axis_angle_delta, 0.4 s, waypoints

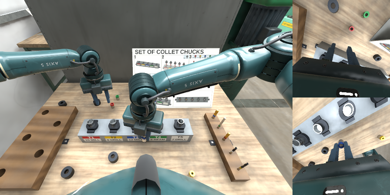R 328 7 114, 0 0 -100, -25 -97 0, 17. L 501 195 110, -2 0 -100, 27 -96 -1, 37. Base. Head 0 44. Camera 111 0 506, 72 0 -69, 0 -100 0

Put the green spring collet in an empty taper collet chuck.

right position: 6.6 3.2 3.0; rotation: -0.32 -0.95 0.07 0.3; gripper: 0.9
left position: 9.3 -2.5 -3.0; rotation: -0.02 -1.00 -0.01 0.4
base: 0.0 0.0 0.0
